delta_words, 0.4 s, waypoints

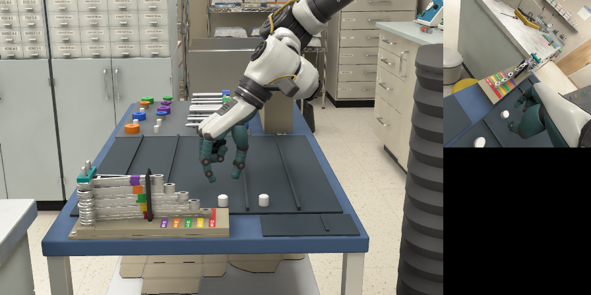R -2 360 964, 0 100 0, -94 0 -34, 17, tips 15 24 125, 16 68 125, 7 44 74, -10 40 66, -21 39 59. Base. Camera 426, 0 31 95, 100 1 0

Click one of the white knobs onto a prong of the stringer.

R left 4 down 43 near 5t500500500i499501501m500500500r500500500l500500500
